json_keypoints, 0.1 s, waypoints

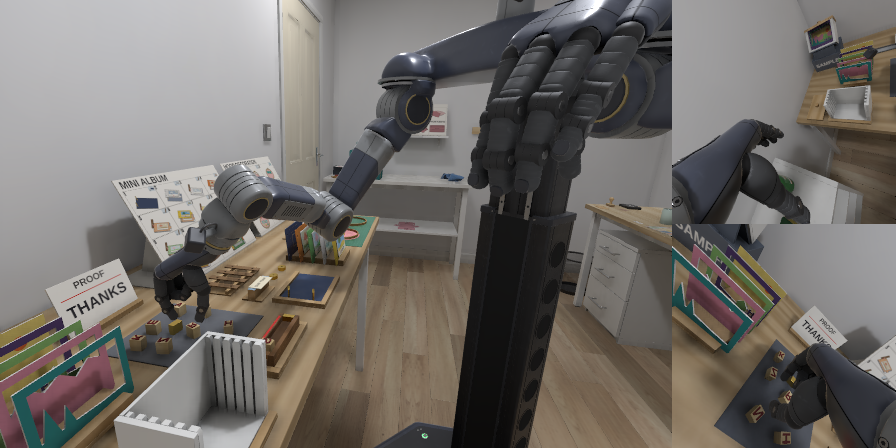R 592 -170 83, -4 -3 -100, 76 -65 -1, 18, tips 15 23 125, 15 70 126, 7 43 74, -10 40 66, -21 39 59. L 395 262 359, 0 0 -100, -100 0 0, 96, tips 15 12 123, 21 -106 124, 4 -106 125, -13 -107 122, -28 -104 102. Base. Camera 666 400 384, -53 -81 -26, -84 55 2
{"right": {"points": [597.0, -166.0, 202.7, 577.7, -157.7, 83.0, 606.9, -182.5, 82.8], "thumb": [15.4, 23.4, 124.5], "index": [14.8, 70.4, 125.8], "middle": [6.5, 43.2, 74.2], "ring": [-9.6, 40.3, 66.3], "little": [-21.0, 39.2, 59.2]}, "left": {"points": [395.5, 262.4, 479.1, 337.1, 262.2, 359.3, 453.1, 262.2, 358.9], "thumb": [15.1, 12.0, 123.1], "index": [21.1, -105.6, 124.2], "middle": [4.0, -106.2, 125.3], "ring": [-12.5, -106.9, 121.5], "little": [-28.1, -104.4, 102.2]}, "base": [0.0, 0.0, 0.000]}

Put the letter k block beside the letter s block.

{"right": {"points": [663.1, -188.2, 182.2, 629.4, -199.6, 66.0, 659.3, -223.3, 65.9], "thumb": [15.6, 23.1, 124.5], "index": [15.6, 71.0, 125.7], "middle": [6.5, 43.3, 74.4], "ring": [-9.7, 40.0, 65.8], "little": [-21.6, 39.2, 59.3]}, "left": {"points": [395.1, 262.0, 479.2, 336.8, 261.8, 359.3, 452.8, 261.9, 359.0]}, "base": [0.4, 0.1, 0.001]}
